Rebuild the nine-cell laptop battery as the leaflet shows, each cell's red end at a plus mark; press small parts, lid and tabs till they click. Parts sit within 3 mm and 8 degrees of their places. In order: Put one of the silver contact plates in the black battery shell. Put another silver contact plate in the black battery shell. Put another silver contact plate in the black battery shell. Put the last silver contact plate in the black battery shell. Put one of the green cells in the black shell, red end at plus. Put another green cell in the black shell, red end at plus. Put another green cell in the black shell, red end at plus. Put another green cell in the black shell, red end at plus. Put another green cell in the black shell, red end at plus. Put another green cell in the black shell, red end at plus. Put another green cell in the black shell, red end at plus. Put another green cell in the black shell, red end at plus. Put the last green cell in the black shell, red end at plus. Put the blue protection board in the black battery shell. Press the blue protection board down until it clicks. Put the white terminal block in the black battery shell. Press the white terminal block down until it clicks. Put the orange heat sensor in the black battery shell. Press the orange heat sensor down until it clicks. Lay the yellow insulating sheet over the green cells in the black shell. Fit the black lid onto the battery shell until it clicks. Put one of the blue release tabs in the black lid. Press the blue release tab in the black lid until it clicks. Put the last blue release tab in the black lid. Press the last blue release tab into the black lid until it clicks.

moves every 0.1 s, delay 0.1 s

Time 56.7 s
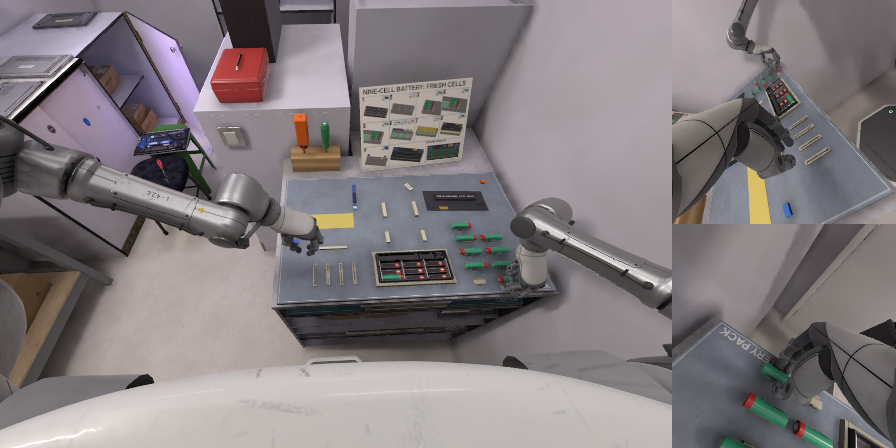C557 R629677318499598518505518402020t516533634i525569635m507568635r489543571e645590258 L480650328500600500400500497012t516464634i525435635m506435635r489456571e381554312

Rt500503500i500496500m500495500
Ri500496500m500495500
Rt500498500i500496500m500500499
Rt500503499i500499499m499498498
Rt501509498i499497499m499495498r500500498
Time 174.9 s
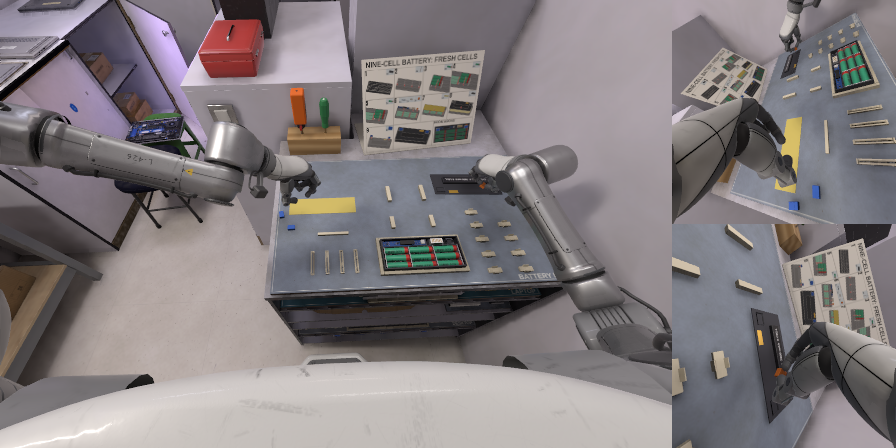C557 R612647379535590525433505574000t518539622i519563623m507547569r489545562e622616267 L479628353500600500416500445010t517468622i518431624m507453580r489457571e380543311

R459500444497465501500t501514494m500501499r500501499
R460501444497466501500t501514494r500501499
R460502445498469501500t501514494e518485475
R461503447498471501500t501514494e513488479
R467505455498476501500t501514494e508491485
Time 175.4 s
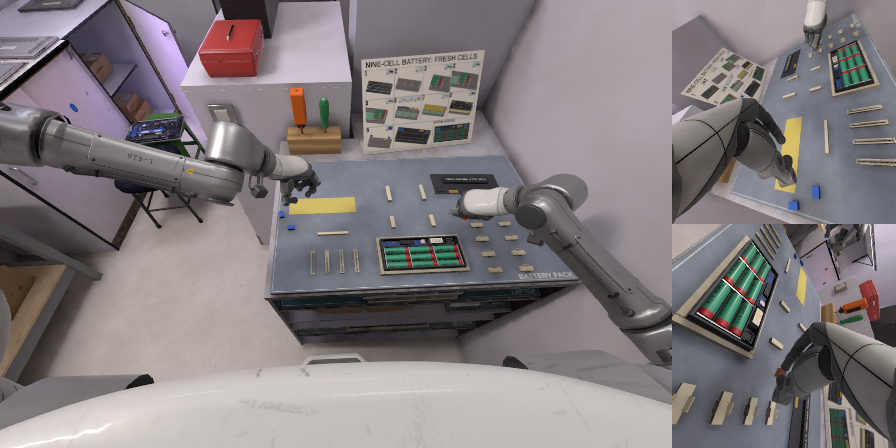C557 R590647351516591539403508523001t518538622i519563623m507548568r489546560e635608248 L479628353500600500416500445010t517468622i518431624m507453580r489457571e380542312

R475506465498482501500t501514494i502488495
R485508480498490501500t501514494
R494508492t501514494
R498506498t501514494
R499503499t501514494
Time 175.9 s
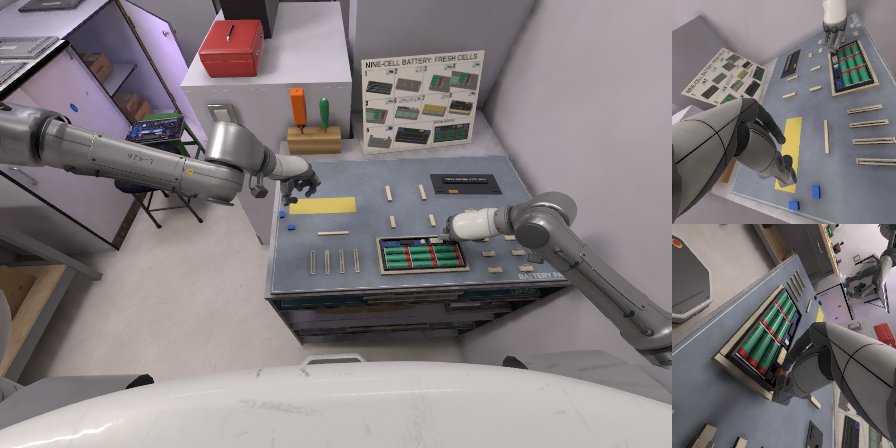C557 R581651339507591540400508501001t518538622i519563624m507548568r489546560e638605242 L479628353500600500416500445010t517468622i518431624m507453580r489457571e381542312

Rt501514494
Rt501514494
Rt501514494
R500500499t501514494
Rt501514494
R500499499t501514494
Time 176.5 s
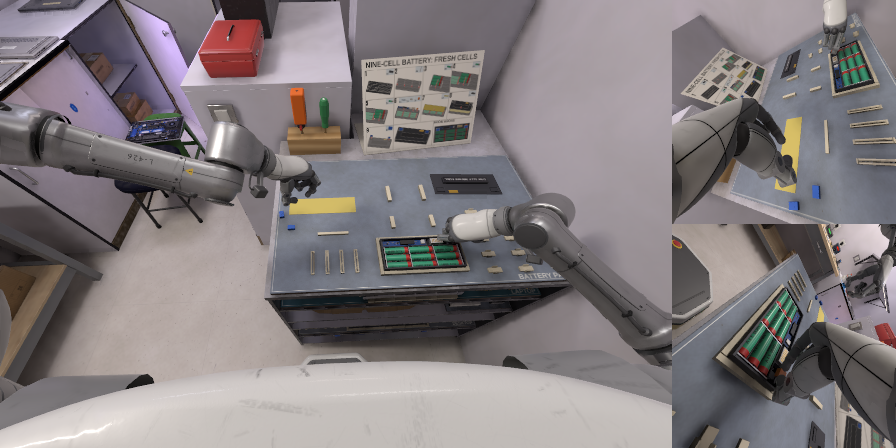C557 R581652339507591540400507501001t518538622i519563624m507548568r489546560e637606242 L479628353500600500416500445010t517468622i518431624m507453580r489457571e380542312

Rt501514494
R500501499t501514494
R499503499t501514494
R499504499t501514494
R500503499t501514494
Rt501515494
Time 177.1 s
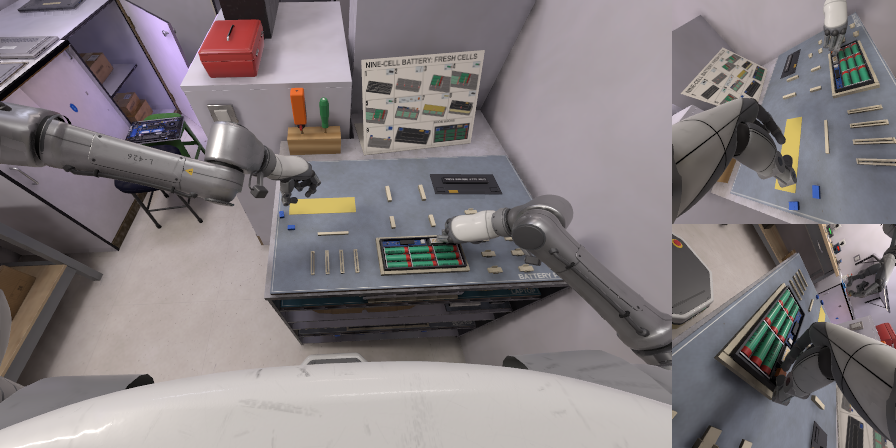C557 R581654339507592540400507501001t518538622i519563624m507548568r489546560e637606242 L479628353500600500416500445010t517468622i518431624m507453580r489457571e380542312

Rt501515494
R499499499t501515494
Rt501514494
Rt501511495i502491496
Rt500504499i500497499
Rt500499500i500501500
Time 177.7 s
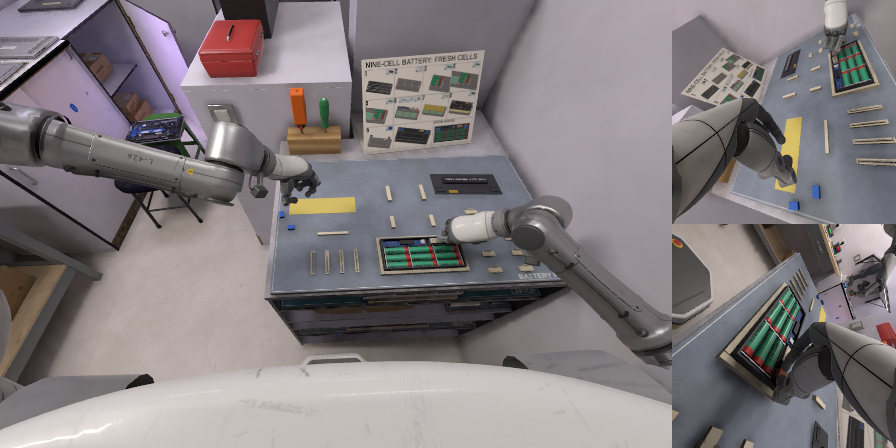C557 R581654339507592540400507501001t518539622i519563624m507548568r489546560e637606241 L479628353500600500416500445010t517468622i518431624m507453580r489457571e380542312

hold
Rt500499500
Rt500498500i500502500m500500501r500499501
Rt499495500i499505500m500499506r500498505
Rt499495500i499505500m500498508r500498508
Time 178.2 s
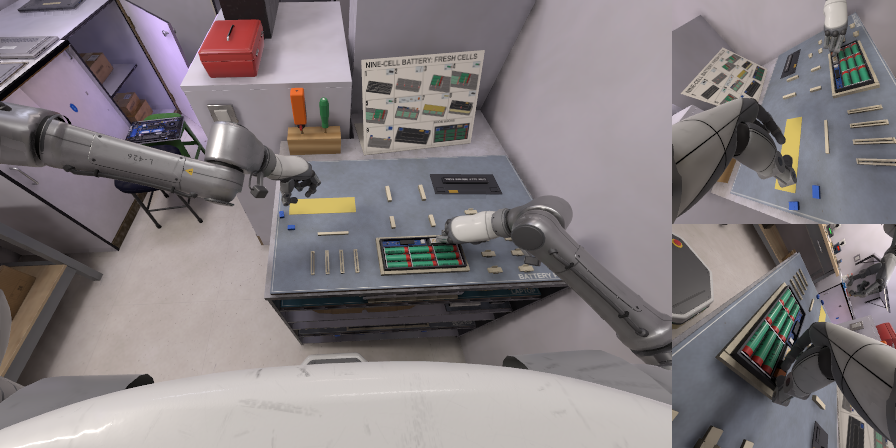C557 R581654339507592540400507501003t517537623i519564624m507548568r489546561e637606241 L479628353500600500416500445010t517468622i518431624m507453580r489457571e380542312

Rm500498508r500498508
Rm500500506r500499506
R499498499m500500502
R499496499t500499500i500501500m500500502r500500502
R500494499501499499500m500501502
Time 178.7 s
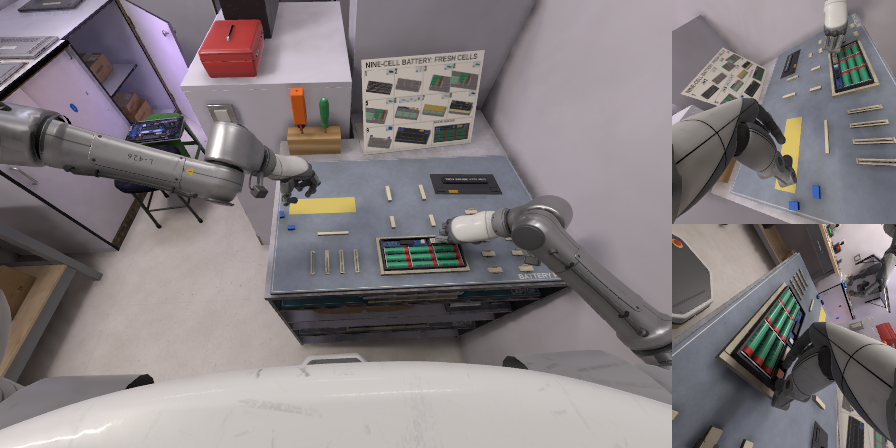C557 R581654339507592540400507501009t517533622i518568624m507546578r489543570e637606241 L479628353500600500416500445010t517468622i518431624m507453580r489457571e380542312

R508493500500499497500m500501502
R514494501500500495500
R511499500
R503504499
R500506499
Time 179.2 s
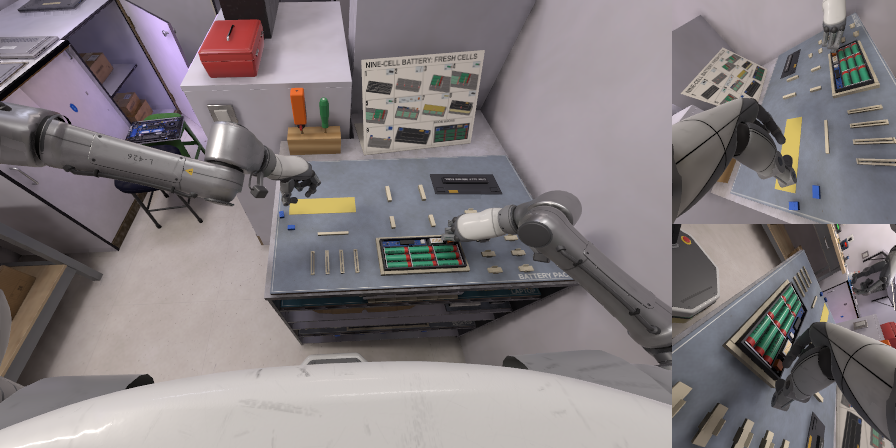C557 R586652339511591540401512500010t517532622i518570624m507547580r489543571e639603242 L479628353500600500416500445010t517468622i518431624m507453580r489457571e380542312

R499507499
R499508499
R500509498
R501509498i499503503
hold
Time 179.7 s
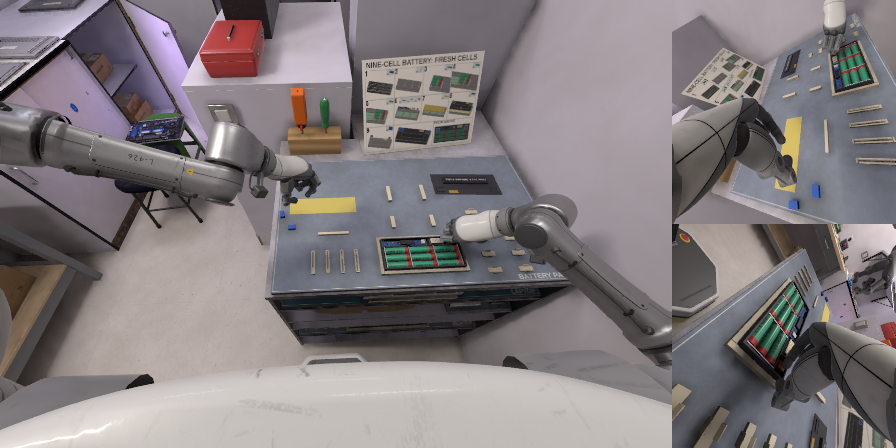C557 R586654340511591541401512500008t517532622i519566621m507547580r489543571e639604242 L479628353501600500416501445010t517468622i518431624m507453580r489457571e381543312

Ri499504505
R502506498i499505505
R502498498i498506506
R502491498i498507506e501499502
R501492499i499506504
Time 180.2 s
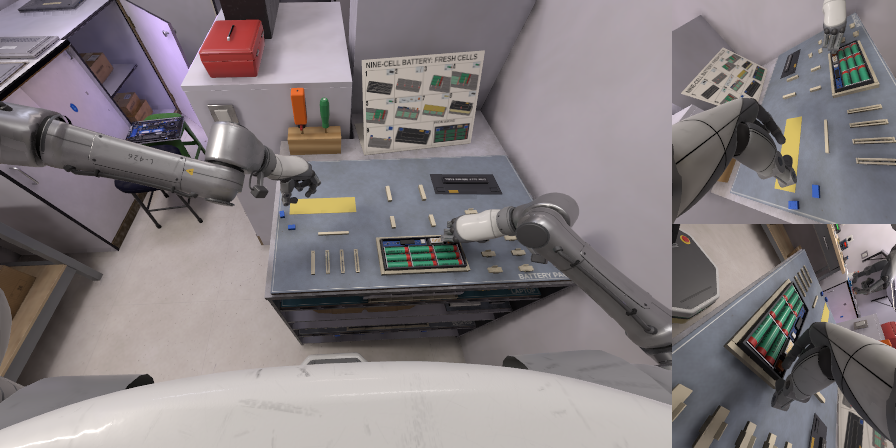C557 R586653339511591540401512500010t517532622i518569625m507547580r489543571e639604242 L479628353500600500416500445010t517468622i518431624m507453580r489457571e381543312

R499495499i500501500
Ri501497497
hold
R500497499 L500501500499499499500t500502500i500498500
R502485501498502500500i500499499 L503506508495491496500t499505500i499495500
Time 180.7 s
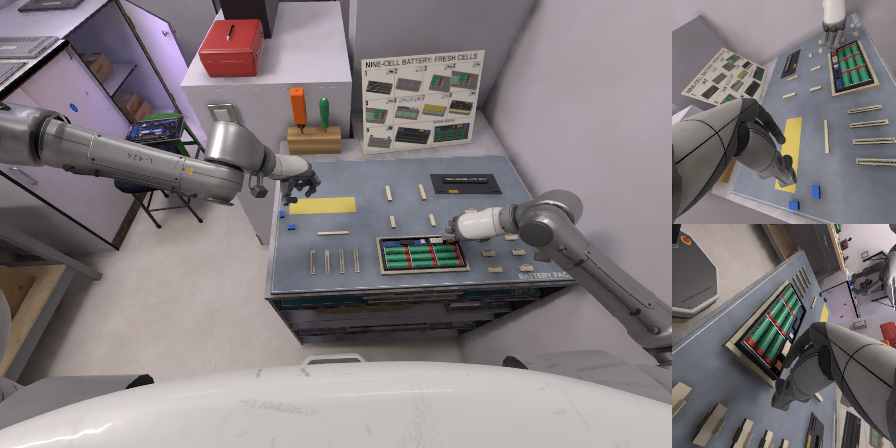C557 R586651339511591540401512500010t517532622i518570624m507547580r489543571e639604242 L479628353501600500416500445010t517468622i518430624m507453580r489457571e381542312

R506472505496506501500 L507513517490482492500t499509500i499492500e508520506
R519467514491511503500 L508518523486473487500t498511500i499490499e506533503
R533468523487516506500 L509521525484467482500t498511503i499489502
R542471529485519508500 L508524525485464479500t498508503i499491504
R545474531485520508500 L508524523488464477500i499495503
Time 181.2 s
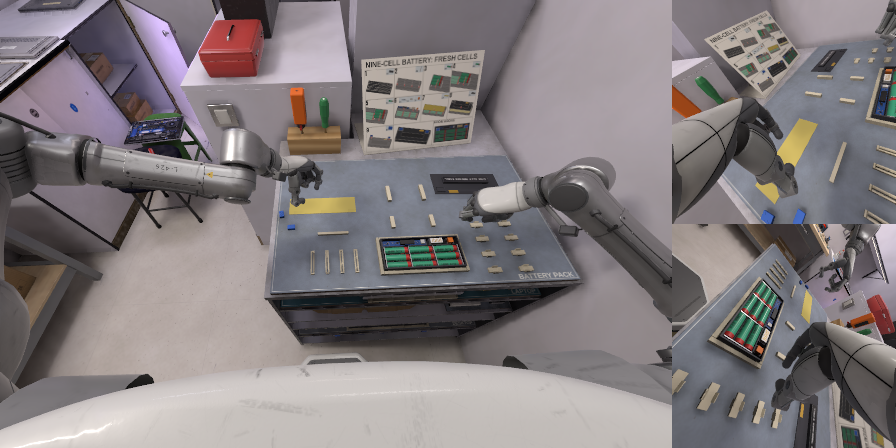C557 R596637346511596524402507518010t517532622i518569624m507547580r489543571e643596249 L484636363527595482448499415029t514481623i516417625m507453580r489457571e382556312

R543479528487518508500 L506526518492466477500t499503501i500498501
R538482524490515508500 L503526513496468479500
R530486518493511506500 L501525506498474482500
R522489513495508503500 L499522501500481486500
R512494507498504501500 L498513499501489492500
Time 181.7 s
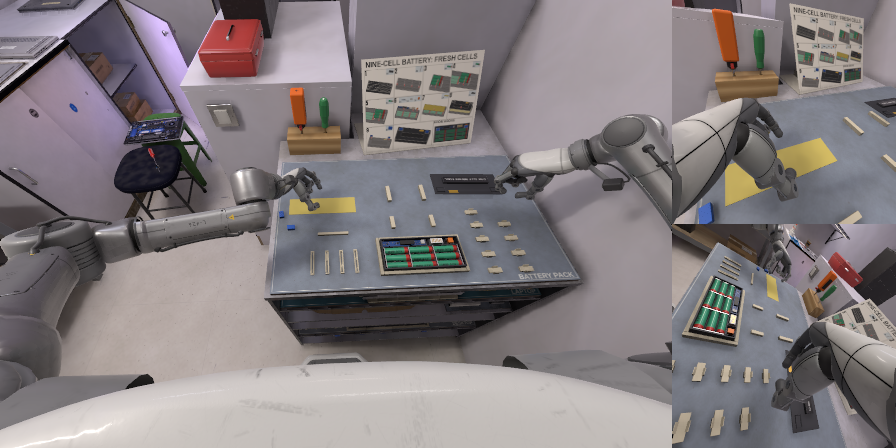C557 R616628358501600501410500543010t517532622i518569624m507547580r489543571e645588262 L488649371565576496499496400035t514485625i516414627m507453580r489457571e384596296

hold
hold
hold
L504508500
R499499499500500500500 L508517500e513510502
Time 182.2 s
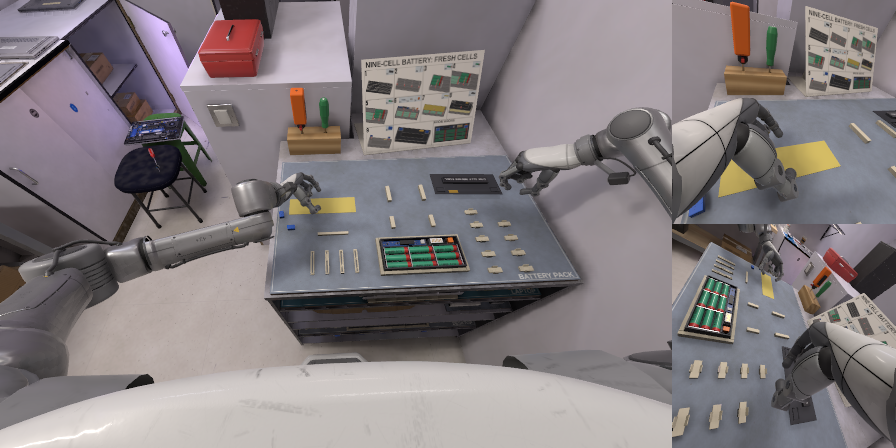C557 R618628360500600500411500545010t517532622i518569624m507547580r489543571e645586264 L488651372569573501505497400035t514485625i516414627m507453580r489457571e386605289

L506518499
L502513500
L499509499
L499505499
hold
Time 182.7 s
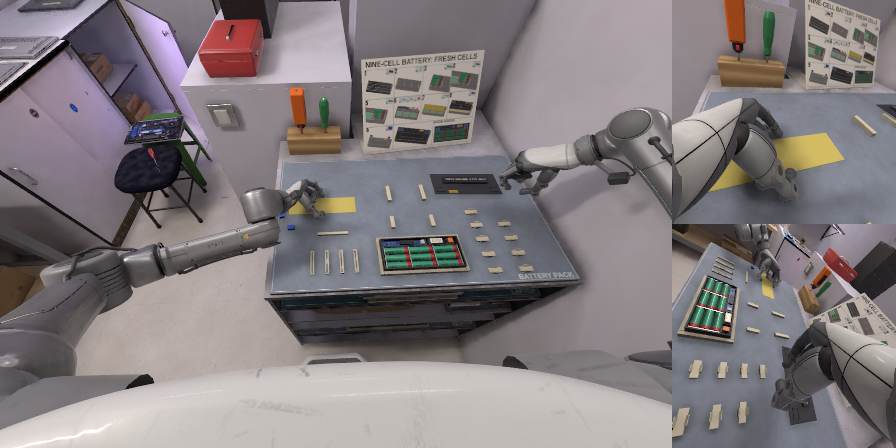C557 R618628360500600500411500545010t517532622i518569624m507547580r489543571e644587265 L491659372569573501505497400035t514485625i516414627m507453580r489457571e390610289

R499499499 L499503499500500501500t500500501
hold
hold
Lt501497497i500504497
Lt501489499i501512498m500500499r500500499
